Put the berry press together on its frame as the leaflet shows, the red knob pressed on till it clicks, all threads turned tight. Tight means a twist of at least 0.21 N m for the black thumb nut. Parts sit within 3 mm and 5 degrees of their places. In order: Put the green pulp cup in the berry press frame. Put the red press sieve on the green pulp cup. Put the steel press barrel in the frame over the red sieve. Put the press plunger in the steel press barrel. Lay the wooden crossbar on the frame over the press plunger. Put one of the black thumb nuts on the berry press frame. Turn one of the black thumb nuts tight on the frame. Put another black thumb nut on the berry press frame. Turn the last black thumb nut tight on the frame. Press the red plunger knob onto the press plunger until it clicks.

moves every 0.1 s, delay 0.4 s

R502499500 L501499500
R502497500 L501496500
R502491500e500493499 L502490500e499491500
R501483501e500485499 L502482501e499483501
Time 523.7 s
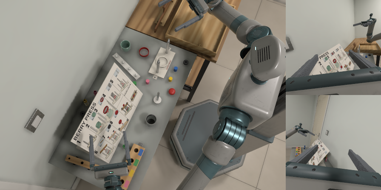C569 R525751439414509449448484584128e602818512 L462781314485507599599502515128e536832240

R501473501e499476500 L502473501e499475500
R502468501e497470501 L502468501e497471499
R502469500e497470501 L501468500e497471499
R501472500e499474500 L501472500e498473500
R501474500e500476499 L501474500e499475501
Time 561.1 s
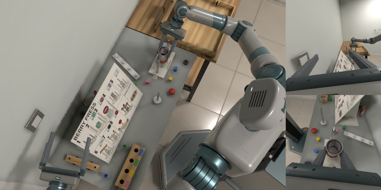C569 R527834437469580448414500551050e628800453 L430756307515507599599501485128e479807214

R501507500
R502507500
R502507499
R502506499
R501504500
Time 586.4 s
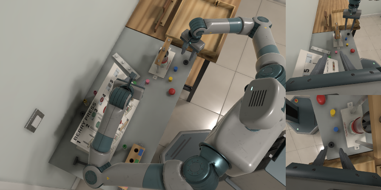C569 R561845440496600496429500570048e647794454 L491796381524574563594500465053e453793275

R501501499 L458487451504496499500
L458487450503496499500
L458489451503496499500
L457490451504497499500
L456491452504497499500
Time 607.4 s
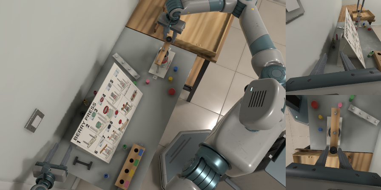C569 R534820453500600500408500540038e618762465 L409810307513557581599500484053e470780205

R501499500500431500500
R501499500500431500500
R502500500500435500500
R502500500500454500500
hold
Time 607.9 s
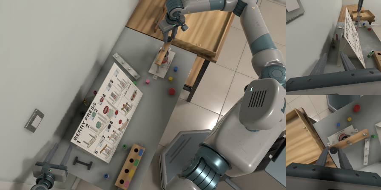C569 R534820453500600500419500441038e618760465 L409810307513557581599500484053e470780205

hold
R501499500
hold
R501499500500500501462
hold
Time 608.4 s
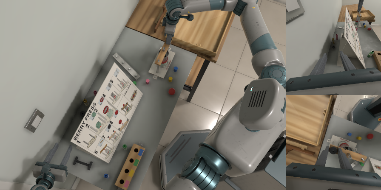C569 R534820453500600500478500402038e618759465 L409810307513557581599500484053e470780205

hold
hold
R502499500500504500500
R501499500500523500500
R501499500500545500500
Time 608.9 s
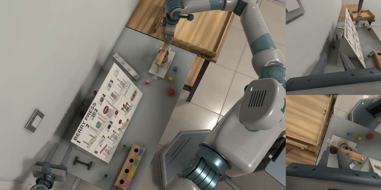C569 R534820453500600500478500402028e619759465 L409810307513557581599500484053e470780205

R501499500500561500500e499500500
R502499500500567500500
R502499500500569500500
R502499500500569500500
R502499500500569500500
R502499500500568500500
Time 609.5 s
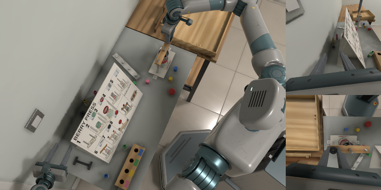C569 R534820453500600500439500420028e618760465 L409810307513557581599500484053e470780205

R502499500500569500500
R502499500500569500500
R502499500500569500500
R502499500500568500500
R502499500500568500500
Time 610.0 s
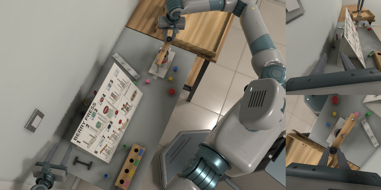C569 R534820453500600500401500512028e618761465 L409810307513557581599500484053e470780205

R502499500500569500500
R502499500500569500500e498504499
R503499500500569500500
R503499500500569500500
R503499500500569500500
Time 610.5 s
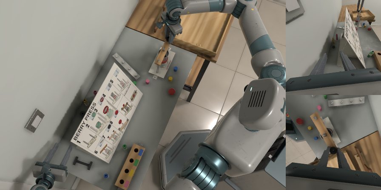C569 R534820453500600500460500592028e618763465 L409810307513557581599500484053e470780205

R502499500500569500500
R502499499500568500500
R502499499500568500500e498504499
R502499499500568500500
R502499499500569500500
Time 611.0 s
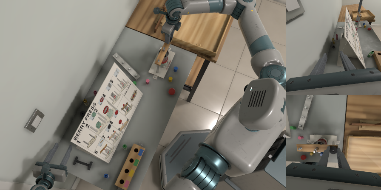C569 R534820453500600500560500580028e618765464 L409810307513557581599500484053e470780205

R502499499500569500500
R502499499500569500500
R502499499500565500500
R502499499500546500500
hold
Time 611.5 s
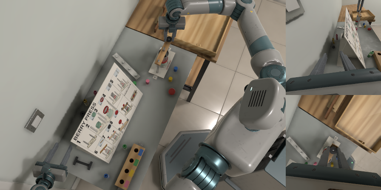C569 R534820453500600500599500489028e618768464 L409810307513557581599500484053e470780205

hold
hold
hold
R502499499500500500510
hold
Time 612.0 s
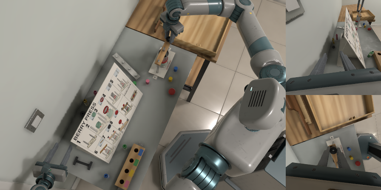C569 R534820453500600500560500420028e617770463 L409810307513557581599500484053e470780205

R501499500500496500500
R501500501500476500500
R501500501500454500500
R501500500500439500500
R501499500500433501500e501491502
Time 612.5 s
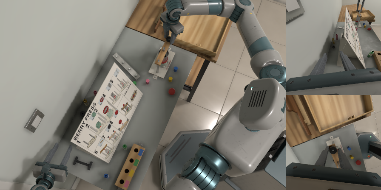C569 R534820453500600500559500419038e617770463 L409810307513557581599500484053e470780205

R501498500500432501500
R502499500500431500500
R502499500500431500500
R502499500500431500500
R501499501500432500500
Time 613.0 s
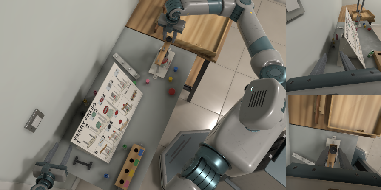C569 R534820453500600500596500471038e617768464 L409810307513557581599500484053e470780205

R501500500500432500500
R501500500500432500500
R501499500499431500500
R502498500499431501500
R502499500500431501500
